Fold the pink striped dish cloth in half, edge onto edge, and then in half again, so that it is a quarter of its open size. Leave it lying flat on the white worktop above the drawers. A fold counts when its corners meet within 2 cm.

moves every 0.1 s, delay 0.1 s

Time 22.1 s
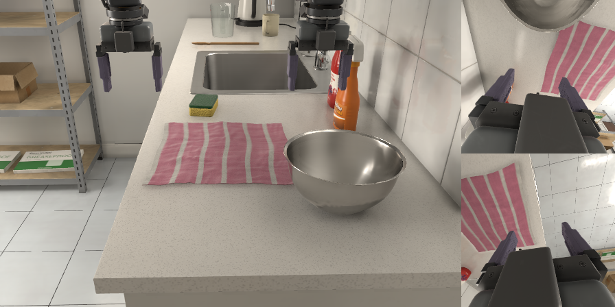C527 R446573465500600500400500498094e410524548 L541572464500600500400500498094e528525553

hold
R501500502500498500500 L500505501
R502500506500495500492 L499514502500500500492
R504501511500491500500 L497517506500501500500
R506502515500487500490 L496513510500504500488
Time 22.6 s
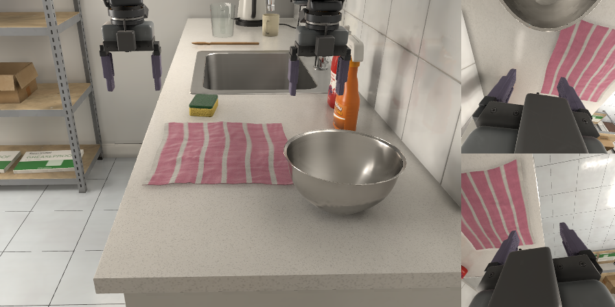C527 R447573466500600500400500492086e410524549 L541576465500600500400500498086e528525554

R507502517500485500500 L495508513500509500500
R506502516500484500491 L495503514500514500492
R505502514500485500500 L494501515500517500500
R505502513500487500492 L494500515500518500491
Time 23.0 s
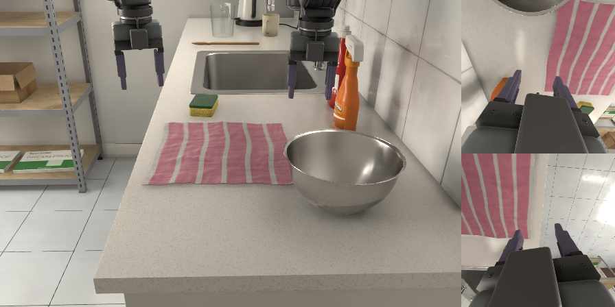C527 R449574473500600500405500470067e410526554 L539579470500600500401500514067e527526559

R505502513500488500500 L494501516500518500500
R506502514500486500494 L494501516500518500495
R506502516500485500500 L493501516499518500500
R506503517500485500495 L493501517500518500494
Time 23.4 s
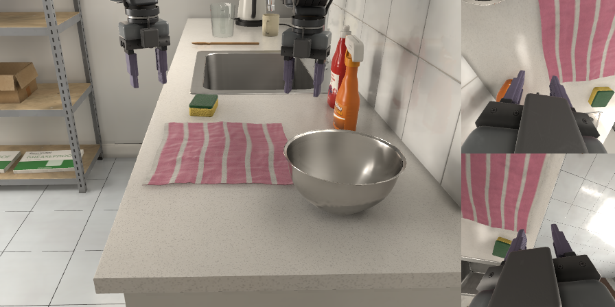C527 R452574479500600500413500451053e409526558 L536579477500600500409500541053e525527566

R506503517500484500500 L493502519500518500500
R507503517500484500494 L493502518500518500494
R507504518500484500500 L492502518500518500500
R507504518500484500494 L492502518500518500495
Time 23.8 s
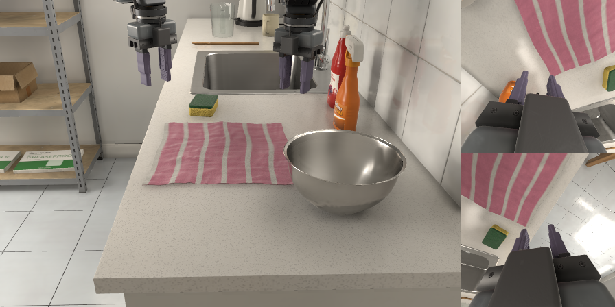C527 R455576487500600499428500431042e408527563 L533580485500600499424501564041e522527575

R507504517500484500500 L493502518500518500500
R507504517500484500495 L494502517500518500494
R506504516500484500500 L493502516500518500500
R506504516499484500497 L493502517500518500500
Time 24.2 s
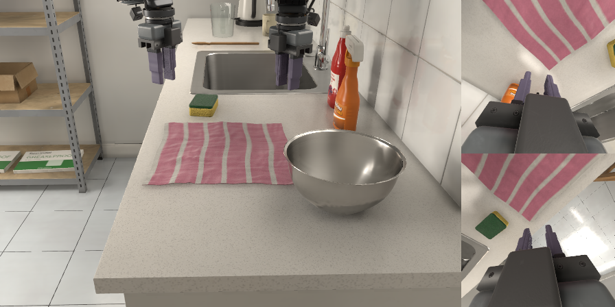C527 R458578495500600499447499415031e406527568 L529580493500600499445501583030e520526582

R506504516500484500500 L493502517500518500500
R506505515500484501500 L494502516500518500500
R506505514500484500500 L494503514500519500500
R505506513500484500500 L494503513499518500497
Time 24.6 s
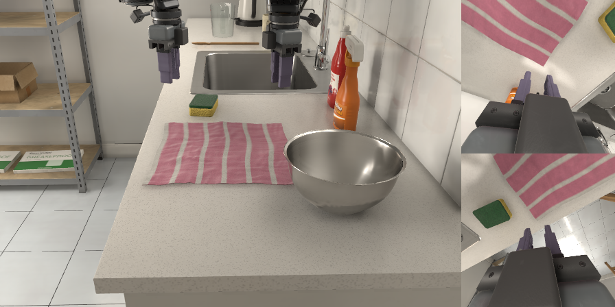C527 R461580502500600498469498405028e404527570 L526581500500600499470501595030e519525589

R505506513500484500500 L495503513500517500500
R505506512500485500500 L496503513500517500500
R504505509500488500500 L496502509500514500500
R502503507500492500500 L497502507500509500500
